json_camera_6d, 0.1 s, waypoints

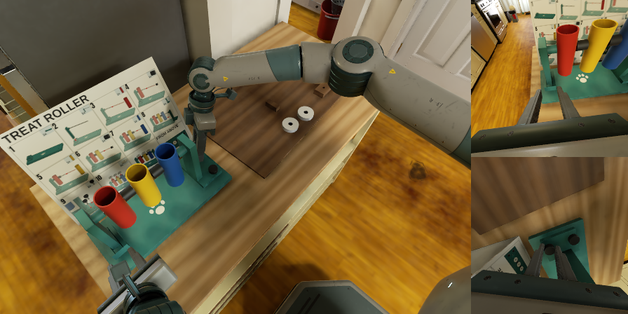R -114 -11 843, -15 73 66, 32 67 -67, 28. L -246 230 606, -54 -7 84, 69 -61 39, 40. Base. Camera 1623, 0 -54 -84
{"right": {"position": [-0.114, -0.011, 0.843], "rotation": [0.935, -0.113, 0.336, 0.321, 0.671, -0.668], "gripper": 0.028}, "left": {"position": [-0.246, 0.230, 0.606], "rotation": [-0.483, -0.791, -0.375, 0.693, -0.607, 0.390], "gripper": 0.040}, "base": [0.000, 0.000, 0.000]}

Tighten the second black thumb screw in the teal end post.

{"right": {"position": [-0.114, -0.010, 0.841], "rotation": [0.935, -0.110, 0.337, 0.322, 0.665, -0.674], "gripper": 0.038}, "left": {"position": [-0.246, 0.231, 0.606], "rotation": [-0.475, -0.796, -0.375, 0.699, -0.601, 0.387], "gripper": 0.040}, "base": [0.000, 0.000, -0.001]}
